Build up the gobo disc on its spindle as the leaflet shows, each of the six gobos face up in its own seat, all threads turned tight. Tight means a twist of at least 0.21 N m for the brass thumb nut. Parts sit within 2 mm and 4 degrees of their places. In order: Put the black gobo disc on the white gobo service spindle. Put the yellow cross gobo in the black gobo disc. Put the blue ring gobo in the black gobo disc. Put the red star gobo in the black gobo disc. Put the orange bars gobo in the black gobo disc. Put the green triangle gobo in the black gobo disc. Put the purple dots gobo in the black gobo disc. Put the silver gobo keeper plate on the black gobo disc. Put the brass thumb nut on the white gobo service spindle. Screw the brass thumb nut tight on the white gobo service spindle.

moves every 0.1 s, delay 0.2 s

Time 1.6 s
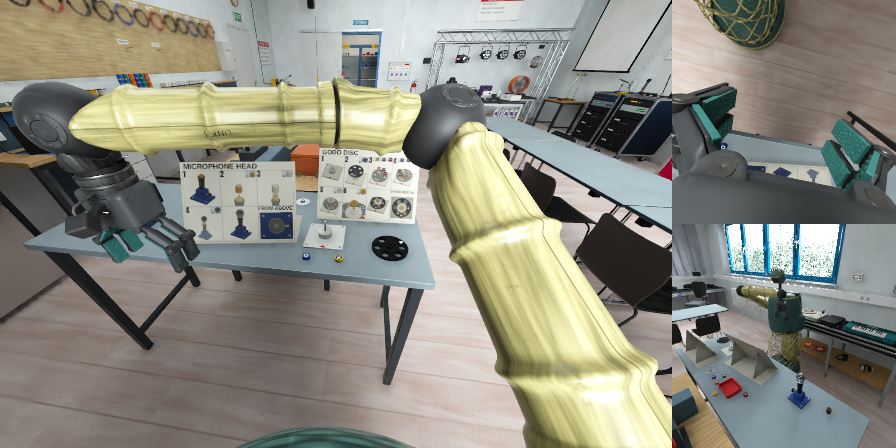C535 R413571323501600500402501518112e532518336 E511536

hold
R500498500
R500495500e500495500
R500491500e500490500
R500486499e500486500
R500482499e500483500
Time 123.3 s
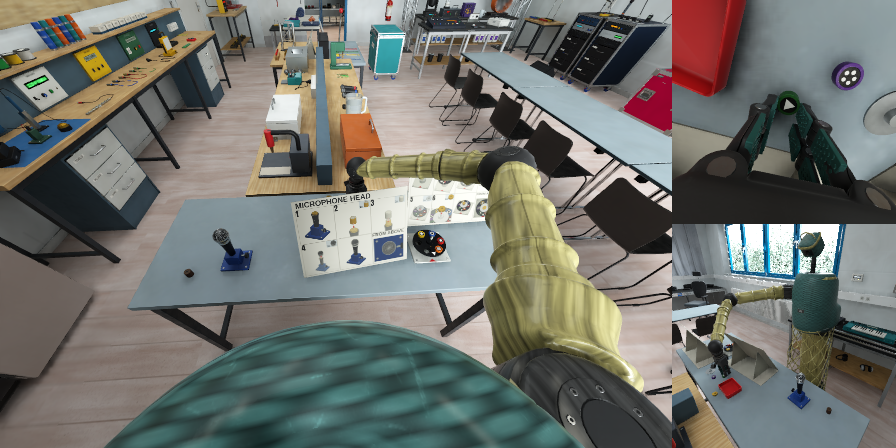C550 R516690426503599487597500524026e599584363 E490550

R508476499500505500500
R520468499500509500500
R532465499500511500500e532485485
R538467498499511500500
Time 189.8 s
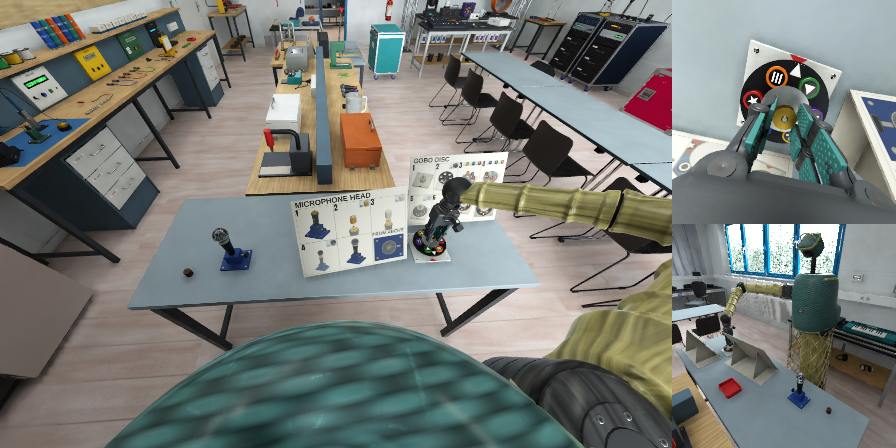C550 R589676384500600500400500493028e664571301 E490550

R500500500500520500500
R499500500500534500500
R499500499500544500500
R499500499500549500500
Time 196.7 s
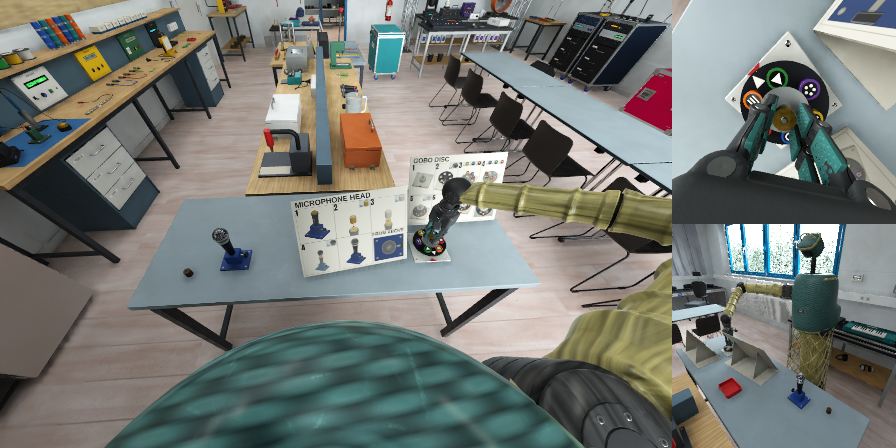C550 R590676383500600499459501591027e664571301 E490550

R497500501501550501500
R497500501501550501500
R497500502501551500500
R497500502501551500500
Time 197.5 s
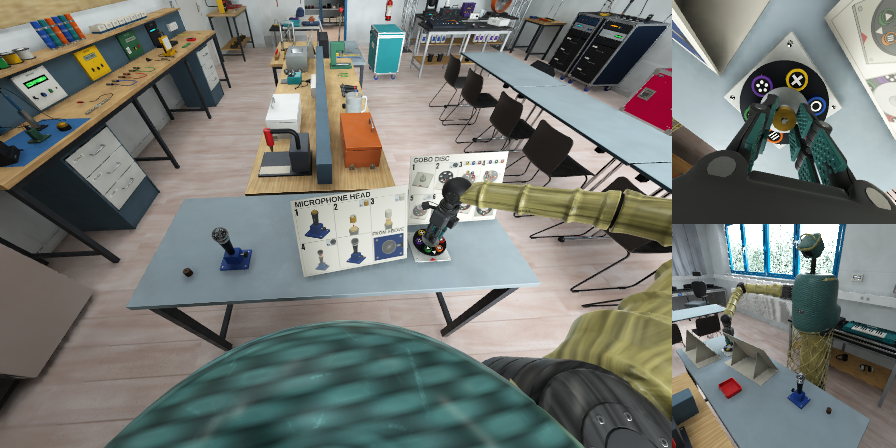C550 R589675383500600499589500545027e664571301 E490550

R499500501501546500500
R499500501501537500500
R499499501501525500500
R499499501501512500500
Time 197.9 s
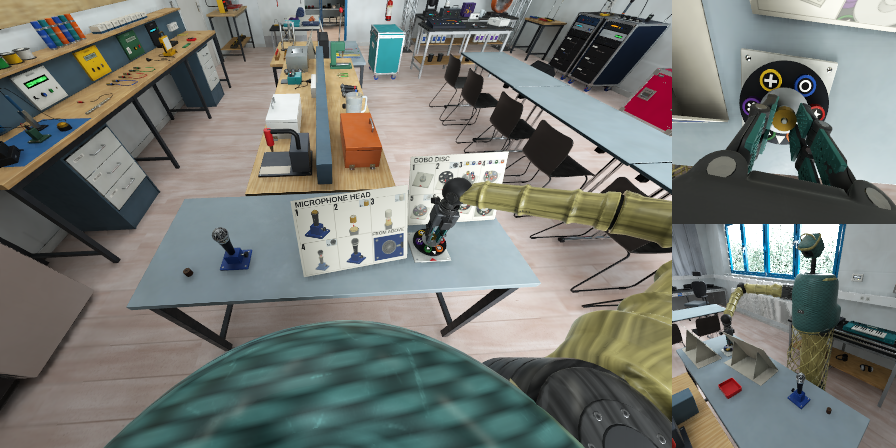C550 R589675383500600500596500471026e664572300 E490550

hold
hold
R499499501501499500521
hold
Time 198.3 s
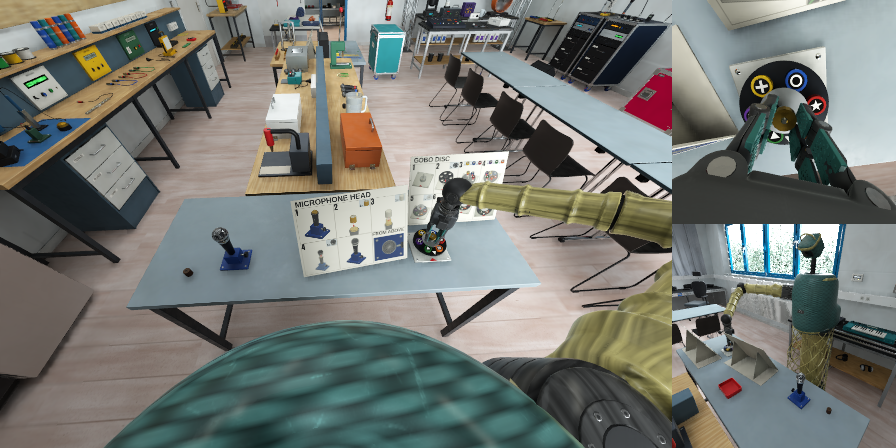C550 R589675383500600500592500460026e664572300 E490550

R499499500500500500500
hold
R500500500500499500500
R500500500500490500500
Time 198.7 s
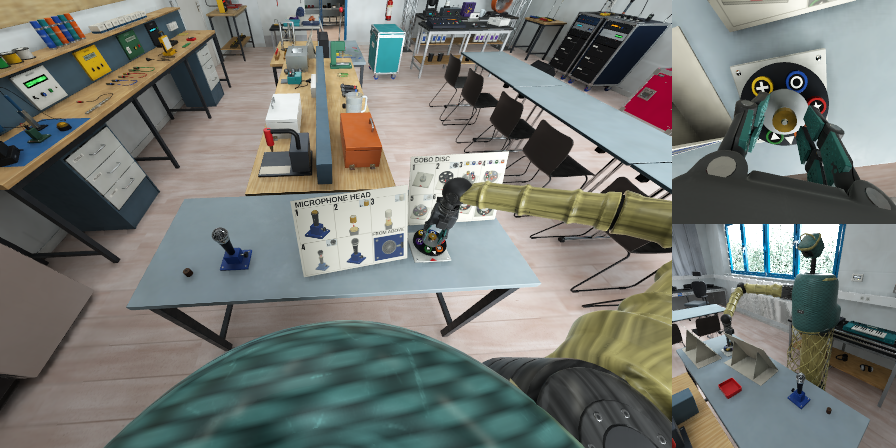C550 R589675383500600500592500460048e664571301 E490550

R499500500500478500500
R499499500500465500500
R499499500500455500500
R499499500500450500500
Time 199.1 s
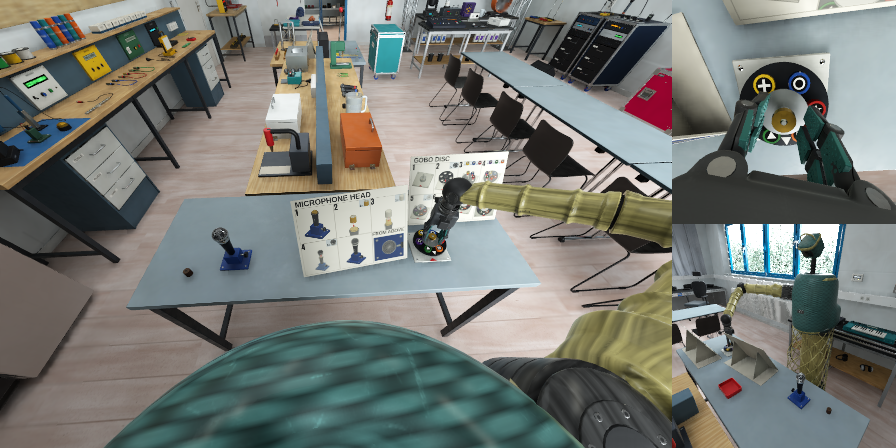C550 R589676383500600500598500482048e664571301 E490550

R499500500500449500500
R500500500500449500500
R500499500500450500500
R499499500500450500500
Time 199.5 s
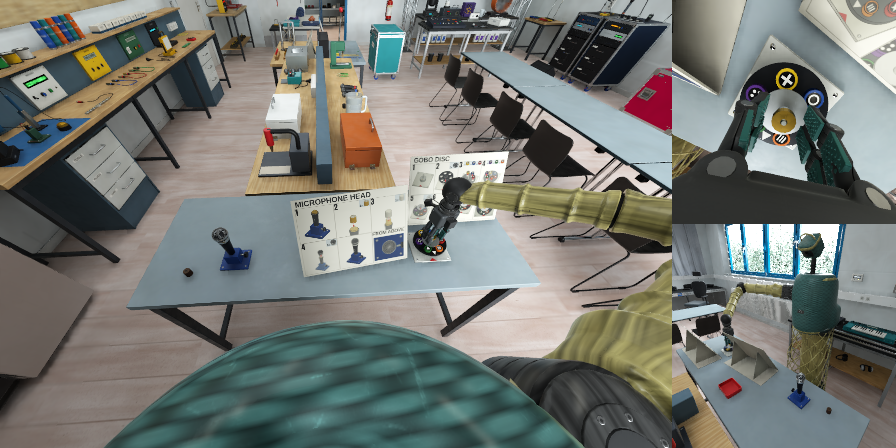C550 R589676383500600500584500554048e664570301 E490550

R499499500500450500500
R499499500500450500500
R500499500500449500500e502506498
R500500500500449500500
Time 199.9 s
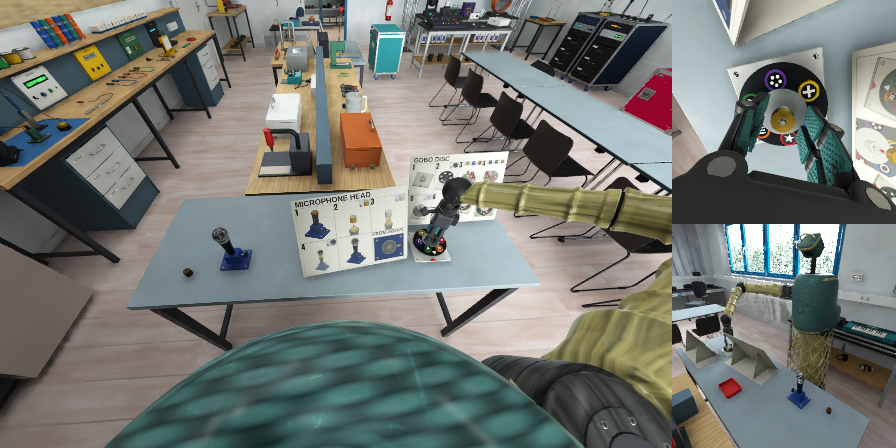C550 R589675383500600500515500599048e664569302 E490550

R500501499500450500500
R499499500501449500500
R499499500501450500500
R499499500500449499500e500501501
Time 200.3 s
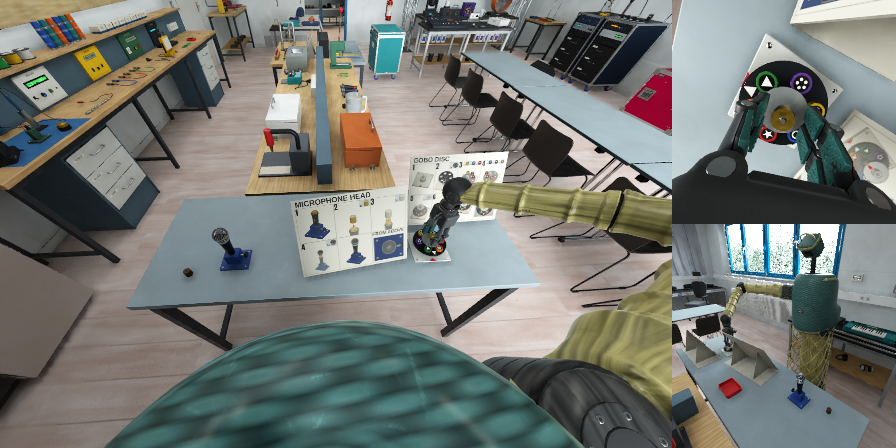C550 R589676383500600500450500587048e664571301 E490550

R499499500500449499500
R499500500500451500500
R500500500500460500500
R500499500500472500500
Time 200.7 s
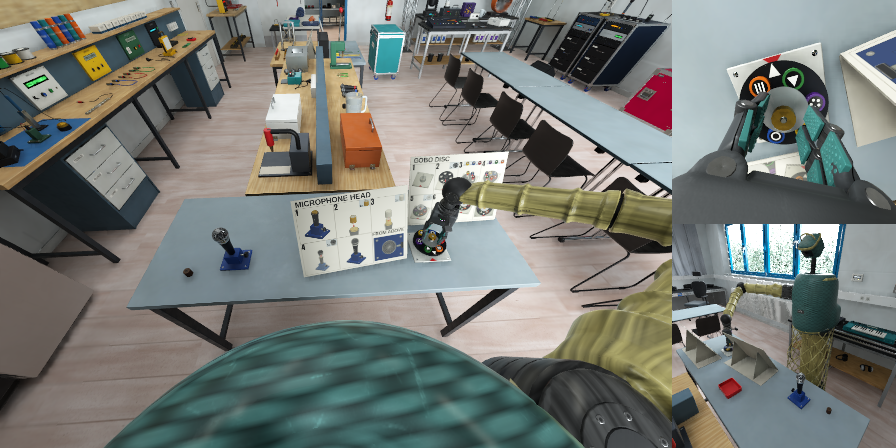C550 R589676383500600500404500529048e664570301 E490550

R499499500500485500500
hold
hold
R500500500500501500460
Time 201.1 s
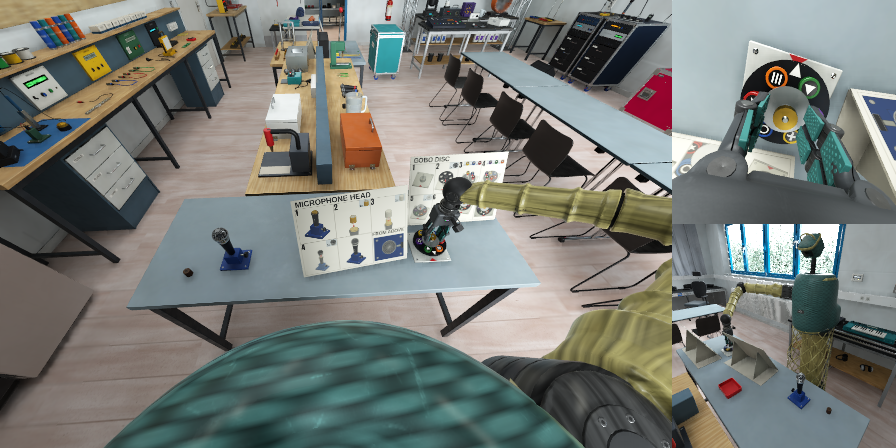C550 R589676383500600500400500493048e664570301 E490550

R500499499500500500460
R499499499500500500460
R499499500500500499469
hold
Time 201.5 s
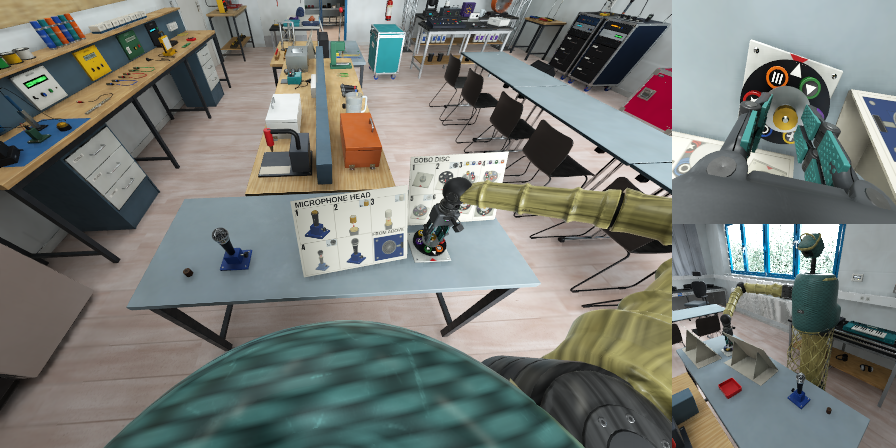C550 R589676383500600500400500493028e664570301 E490550

hold
R500499501500503500500
R500499500500512500500
R500499500501523500500
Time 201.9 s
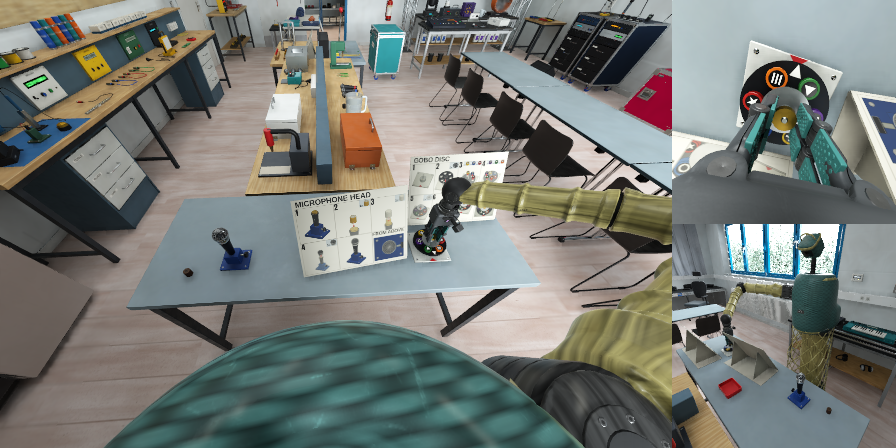C550 R589676383500600500400500494027e664570302 E490550

R500499500501535500500
R499499500500545500500
R499499500500549501500e501504499
R499499500500550501500
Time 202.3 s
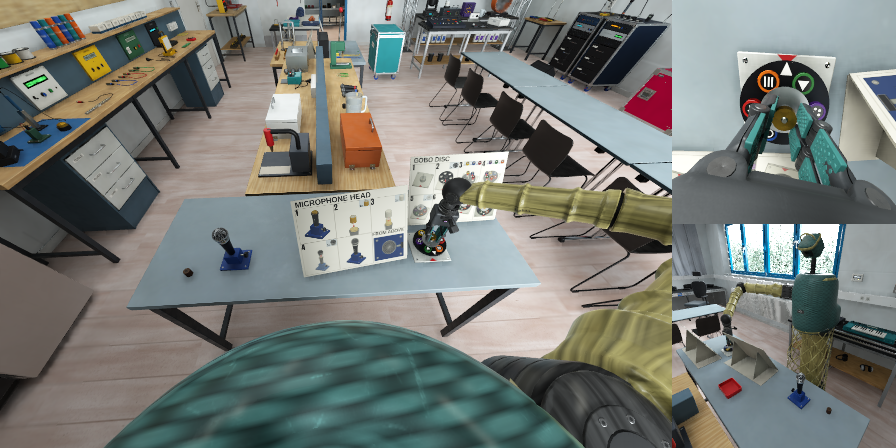C550 R590676383500600500406500534027e664570302 E490550

R499499500500550500500
R498499501501550500500
R497499501501550500500
R497499501500549501500
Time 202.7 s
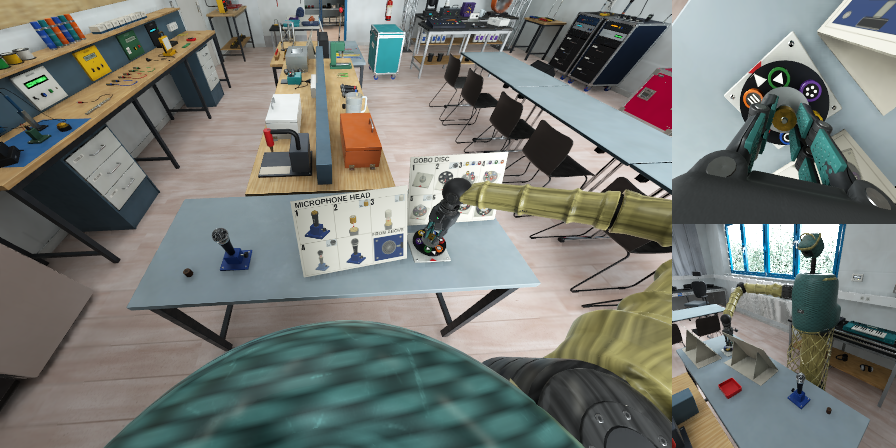C550 R590676383500600500454501589027e664571301 E490550

R497499501500550501500e501503499
R497499501501550501500
R498499501501550500500
R498498502500551500500
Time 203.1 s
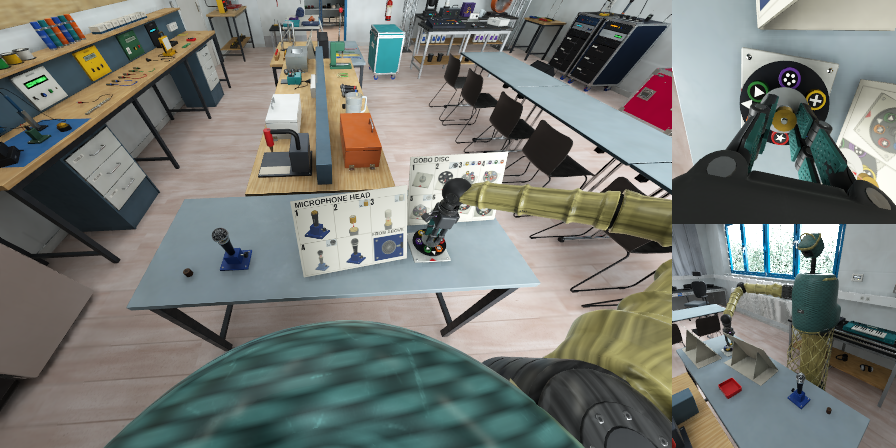C550 R589676383500600500526500597027e664571301 E490550

R498498501500551501500
R499498501501549501500
R499498500501540500500
R499498500500530500500
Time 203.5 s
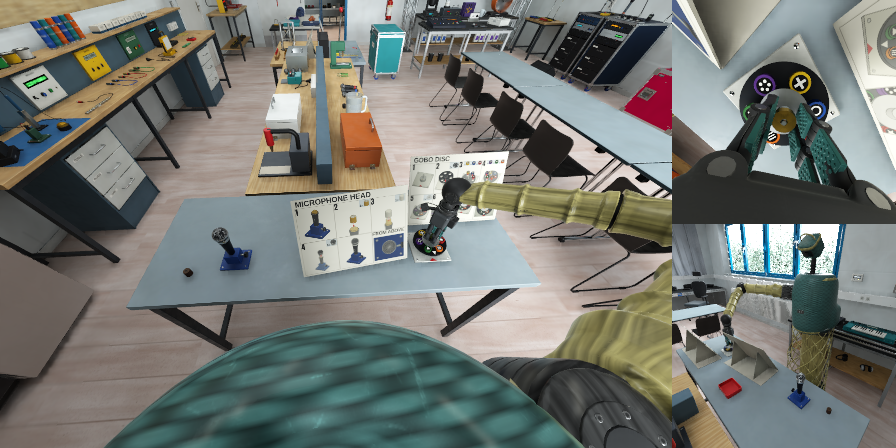C550 R589676383500600500588500548026e664571301 E490550

R499498501500517500500
hold
R499498500501504500500
hold
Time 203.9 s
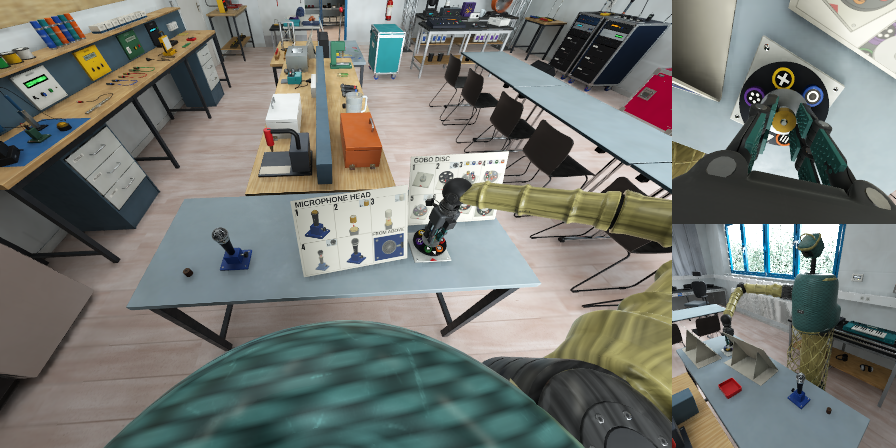C550 R589676383500600500597500525026e664571301 E490550

hold
R499498500500502500522
hold
hold
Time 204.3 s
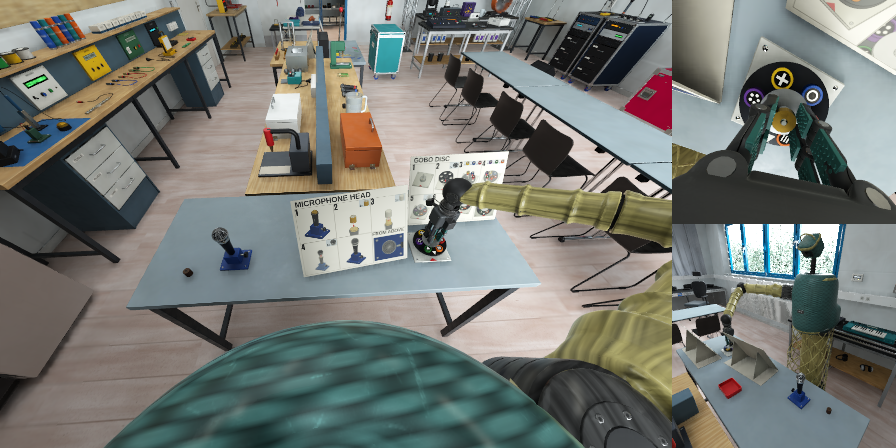C550 R589676383500600500597500524026e664571301 E490550

R499498500
R499497499
R499489500
R499478499500500500513
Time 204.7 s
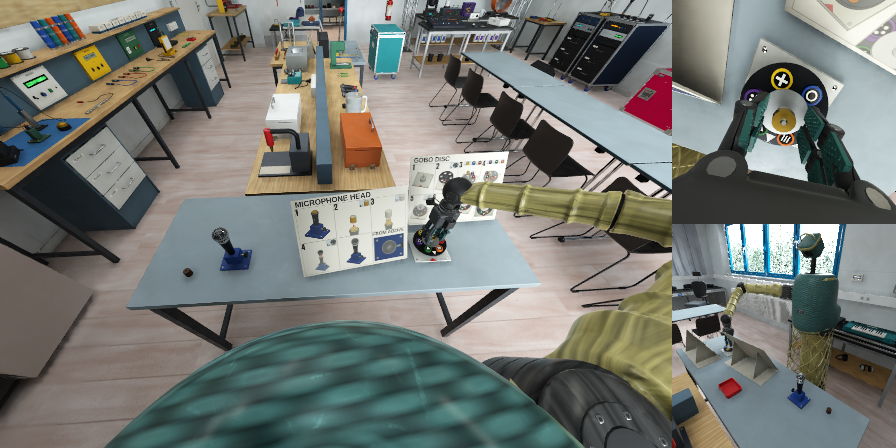C550 R589675383500600500597500523048e664571301 E490550

R498468495
R497461492500501500529
R495458487
R495460485500500499505
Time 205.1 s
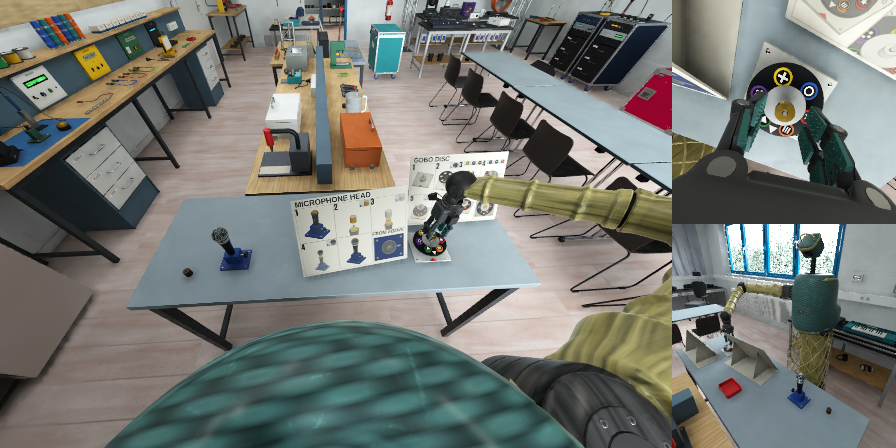C550 R589665382499600500597500522067e666569295 E490550

R495468487
R497479491
R498490496499500500500
hold
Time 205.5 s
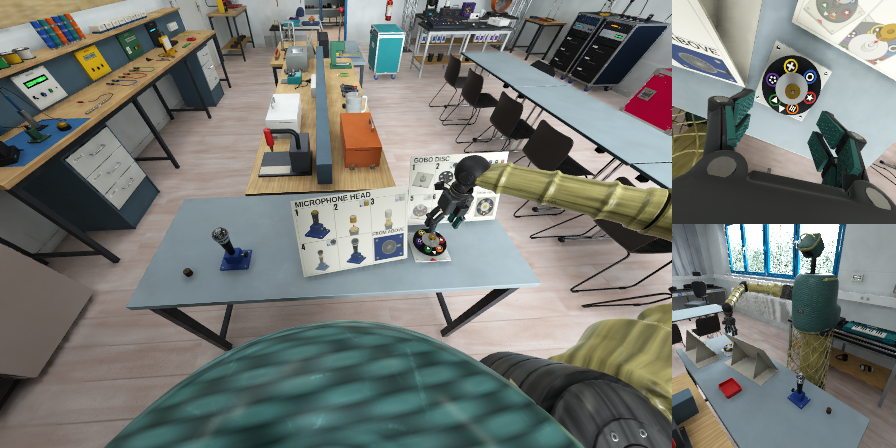C550 R587649376500600501598500522080e669569290 E490550

hold
hold
hold
hold
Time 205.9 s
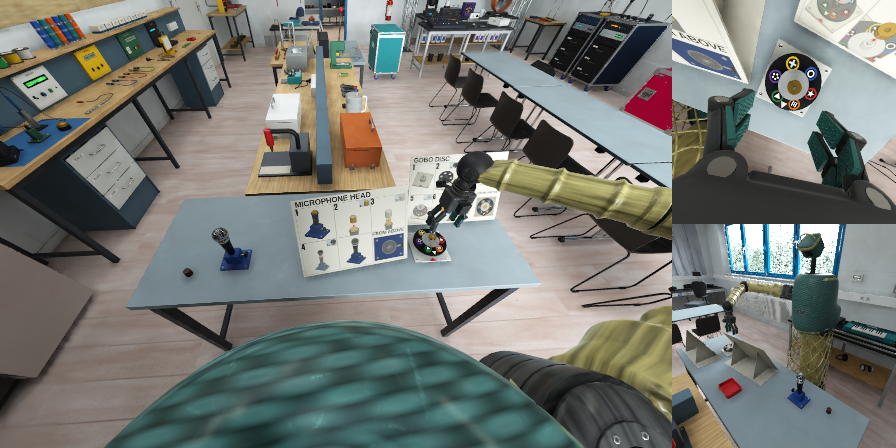C550 R587648376500600500598500522080e669569290 E490550

hold
hold
hold
hold
